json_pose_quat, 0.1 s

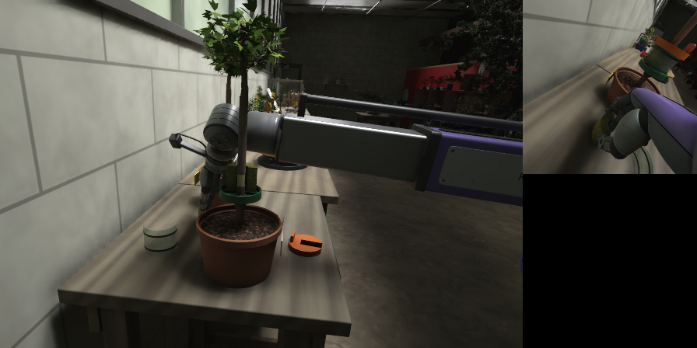R 814 2 907, 21 6 -98, 28 -96 0, 24, tips 16 27 122, 24 81 123, 6 51 123, -8 30 73, -17 31 65. Base. Camera 507 596 1180, 27 -92 -29, -95 -30 5
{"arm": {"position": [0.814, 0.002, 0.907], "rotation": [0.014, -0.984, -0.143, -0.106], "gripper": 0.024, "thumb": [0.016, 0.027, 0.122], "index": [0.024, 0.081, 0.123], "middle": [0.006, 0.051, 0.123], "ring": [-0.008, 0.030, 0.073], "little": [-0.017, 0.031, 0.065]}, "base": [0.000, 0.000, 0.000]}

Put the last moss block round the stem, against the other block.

{"arm": {"position": [0.814, 0.002, 0.915], "gripper": 0.009, "thumb": [0.016, 0.034, 0.120], "index": [0.024, 0.079, 0.123], "middle": [0.006, 0.046, 0.120], "ring": [-0.008, 0.029, 0.069], "little": [-0.016, 0.030, 0.062]}}
